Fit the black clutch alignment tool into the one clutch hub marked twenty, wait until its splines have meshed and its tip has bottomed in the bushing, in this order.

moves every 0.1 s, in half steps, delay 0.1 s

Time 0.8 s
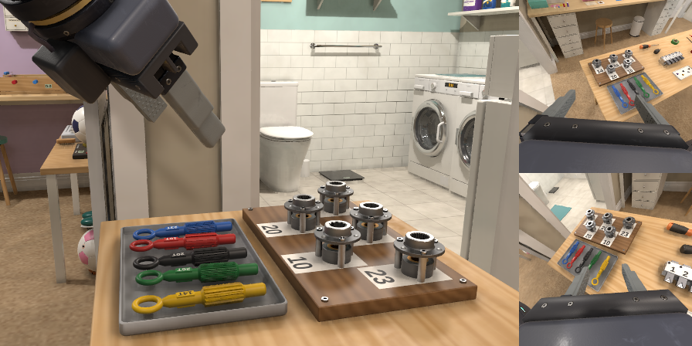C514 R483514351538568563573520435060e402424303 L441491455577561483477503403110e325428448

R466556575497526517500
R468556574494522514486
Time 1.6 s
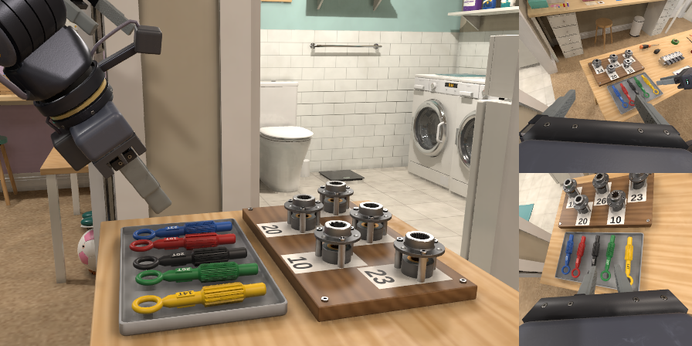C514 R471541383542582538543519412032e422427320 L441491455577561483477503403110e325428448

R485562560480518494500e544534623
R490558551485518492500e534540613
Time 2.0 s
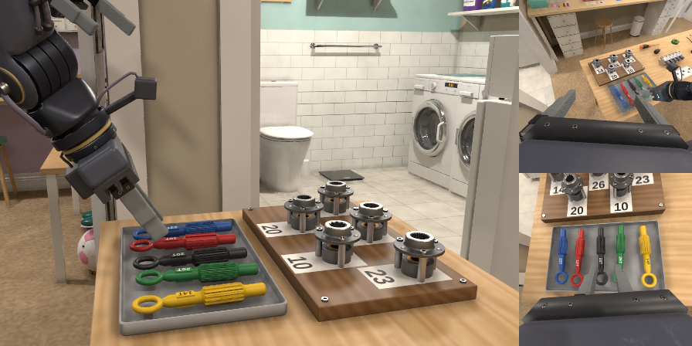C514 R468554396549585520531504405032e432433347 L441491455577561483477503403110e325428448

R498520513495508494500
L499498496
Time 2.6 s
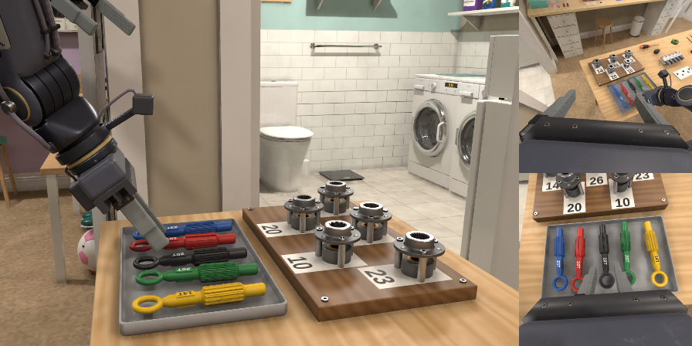C514 R468558399553584514526500404032e433438357 L441491455577561483477503403110e325428448

R515524505
R521530505
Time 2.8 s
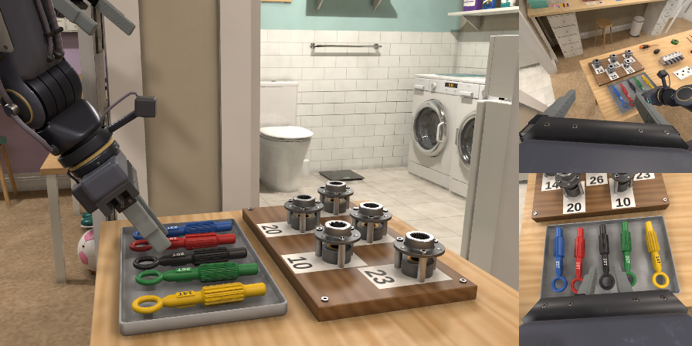C514 R469560399553584514526500404032e434439358 L441491455577561483477503403110e325428448

R518528505
R513520502
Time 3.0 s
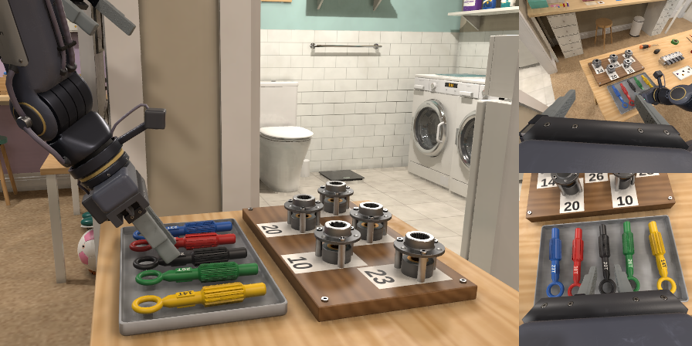C514 R472563400553584514526500404032e437442360 L442491455577561483477503403110e325428448

R508514500
hold
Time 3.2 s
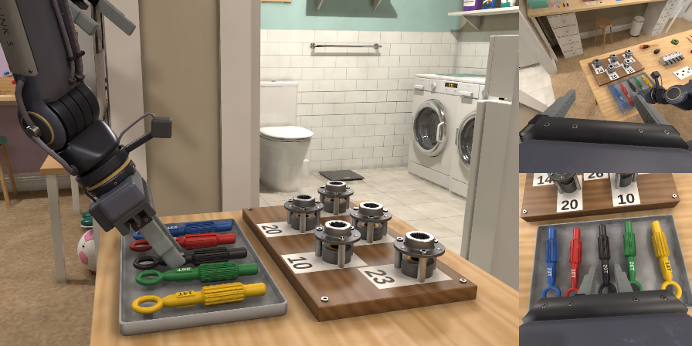C514 R473565400553584514526500404032e439444361 L442491455577561483477503403110e325428448

R500502500
R499500499500500500468
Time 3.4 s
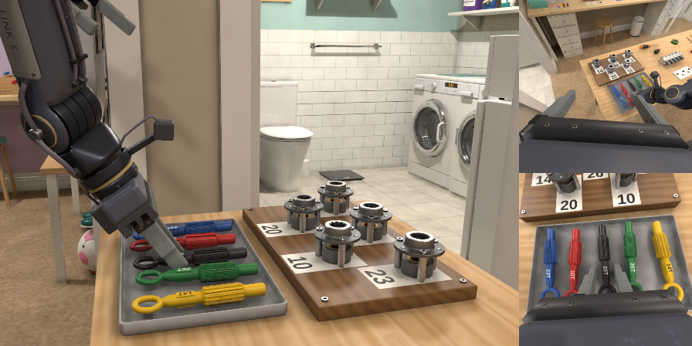C514 R473566400553584515526500404032e440445361 L441491455577561483477503403110e325428448

hold
hold
R499498499
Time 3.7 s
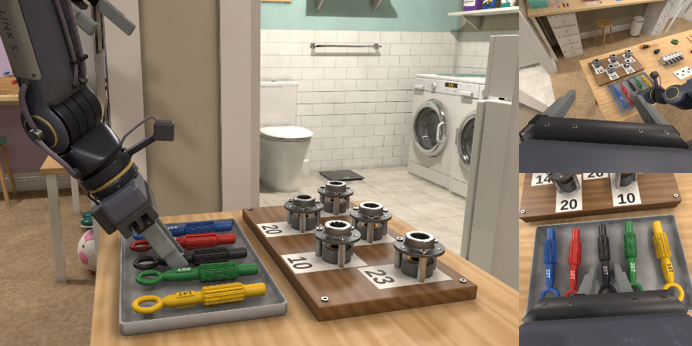C514 R473566400553584514526500404032e440445361 L441491455577561483477503403110e325428448

hold
hold
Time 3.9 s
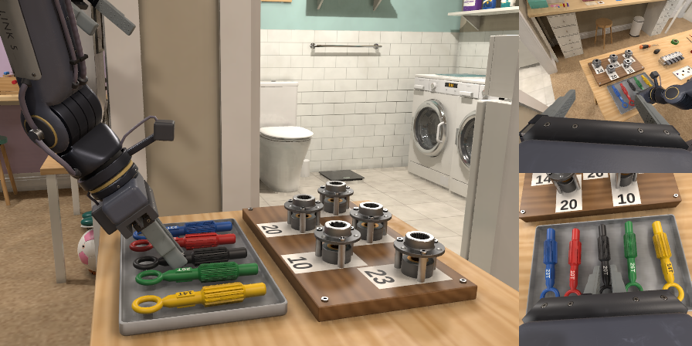C514 R473566400553584514526500404014e440445361 L441491455577561483477503403110e325428448

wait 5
R497496497
hold
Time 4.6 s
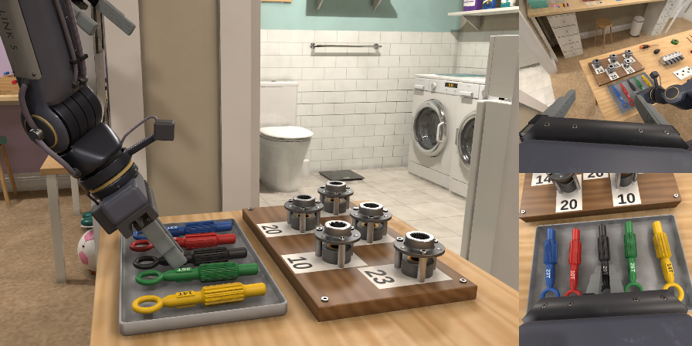C514 R473566400553584514526500404013e440445361 L441491455577561483477503403110e325428448

R499498499
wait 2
R499492499
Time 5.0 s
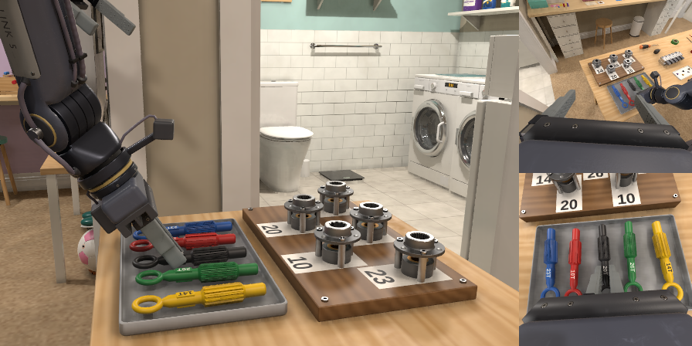C514 R473566400553584514526500404013e439445361 L441491455577561483477503403110e325428448

R499482499
R499468499503504503500
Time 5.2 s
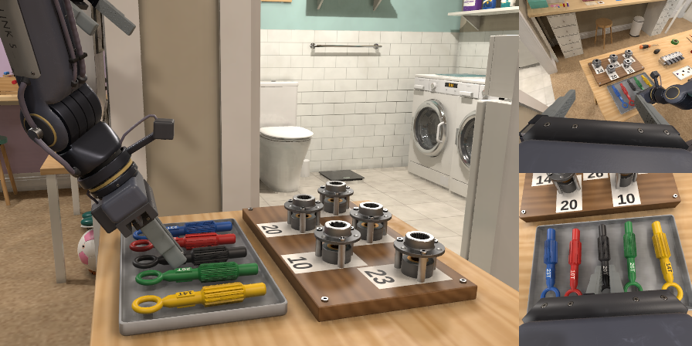C514 R473565400553584514526500404013e439444361 L441491455577561483477503403110e325428448

R500456497505508509500
R503448500509514516500
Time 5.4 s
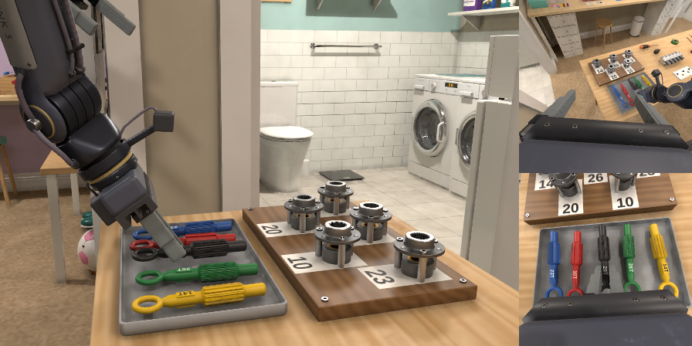C514 R473562400552584514525501403013e437442359 L441491455577561483477503403110e325428448

R506444503513520520500
R510442507518522522500
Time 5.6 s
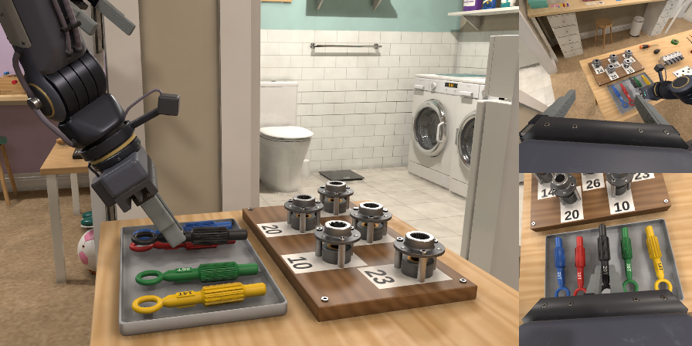C514 R474557400548586515520505402013e434437355 L441491455577561483477503403110e325428448

R512442510519522523500
R515446510518522525500
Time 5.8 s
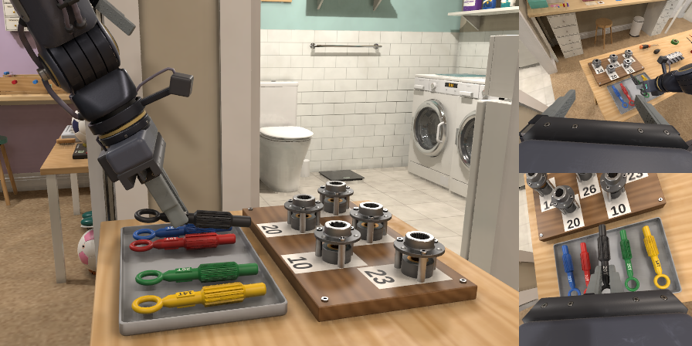C514 R475550401542589517511513401013e433435348 L441491455577561483477503403110e325428448

R519448512518522525500
R522452515518522525500
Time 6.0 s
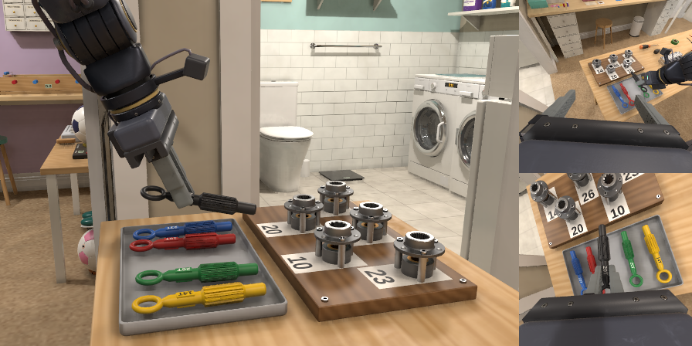C514 R477544402535592519501520402013e435434341 L441491455577561483477503403110e325428448

R523456519518522525500
R526458519518524525500
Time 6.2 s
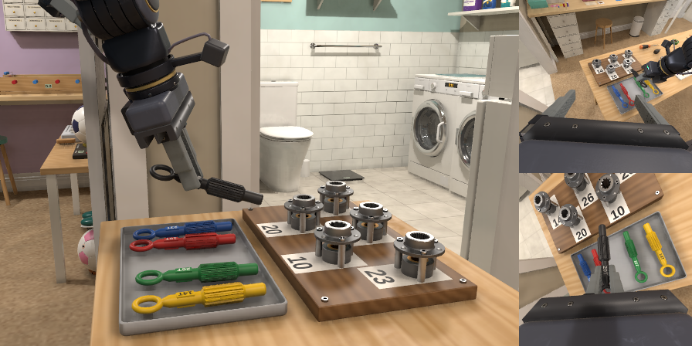C514 R479539404528593523491526404013e437435335 L441491455577561483477503403110e325428448

R526462519518524525500
R530466521518522525500
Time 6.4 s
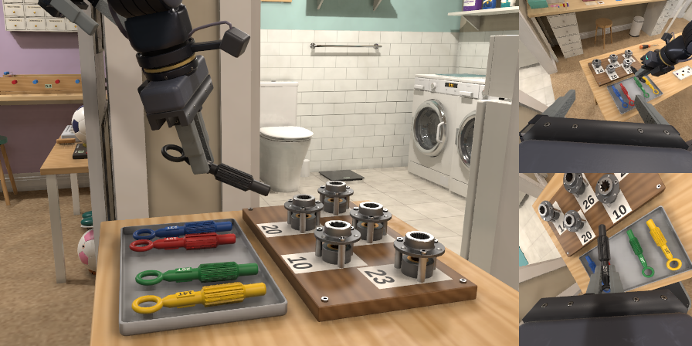C514 R482534406522594527479531407013e440437332 L442491455577561483477503403110e325428448

R533470524518522525500e536534483
R533474524516522523500e542544480
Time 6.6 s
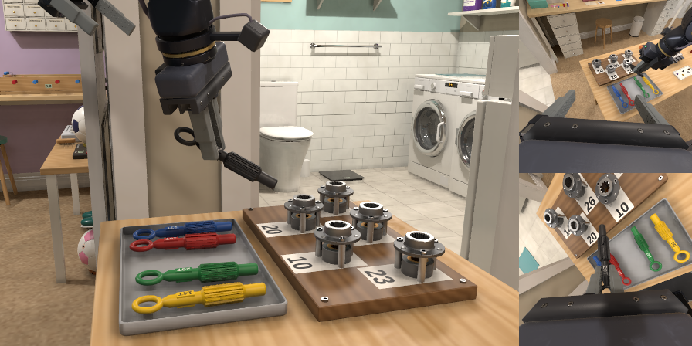C514 R486531409515594531468535412013e443440330 L441491455577561483477503403110e325428448

R536474524516524523500e545550480
R536480524518522522500e544552483
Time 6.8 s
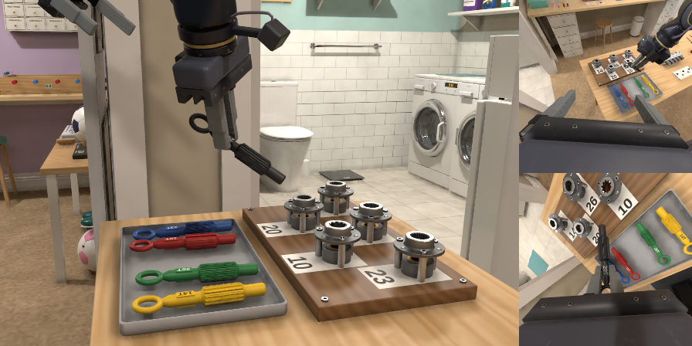C514 R490528412509593536458536417013e447445328 L441491455577561483477503403110e325428448

R536482524518522522500e543556487
R535486525516522523500e541560491
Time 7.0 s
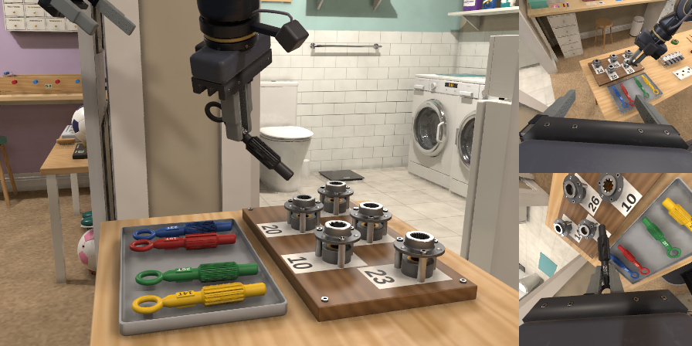C514 R494525415504591541447537424013e452450326 L441491455577561483477503403110e325428448

R535488525518522525500e538564494
R535488525519524523500e534562495
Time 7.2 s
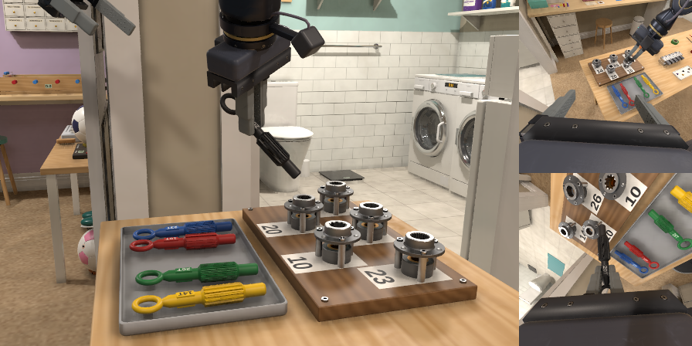C514 R498524417500589547438536431013e457457325 L441491455577561483477503403110e325428448

R533490524518524522500e531562498
R530492521516522523500e527558502
